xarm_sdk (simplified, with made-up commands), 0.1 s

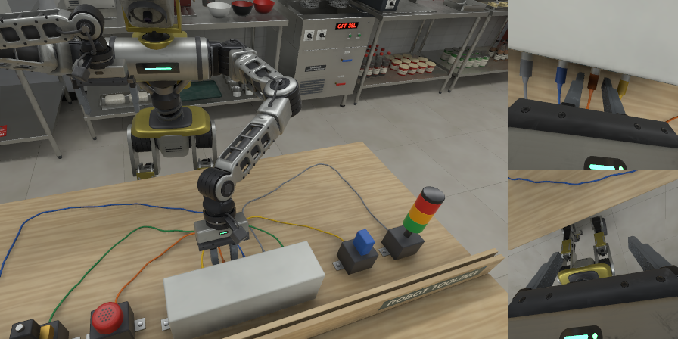R 242 -116 252, 0 0 -100, 0 -100 0, 110. L 616 137 47, 34 4 -94, 15 -99 1, 30. Base. Camera 989 98 687, -72 17 -67, 18 98 6
right.set_servo_cartesian([241.6, -115.9, 251.8, -180.0, 0.0, 0.0])
right.set_gripper_position(850)
left.set_servo_cartesian([616.3, 137.1, 47.1, 179.6, -20.3, 8.5])
left.set_gripper_position(233)
base.move(0.0, 0.0, 0.0)

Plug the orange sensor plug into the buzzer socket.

right.set_servo_cartesian([241.4, -115.9, 251.8, -180.0, 0.0, 0.0])
left.set_servo_cartesian([615.4, 137.3, 47.4, 179.6, -20.3, 8.5])
left.set_gripper_position(251)
base.move(-0.1, 0.0, 0.0)
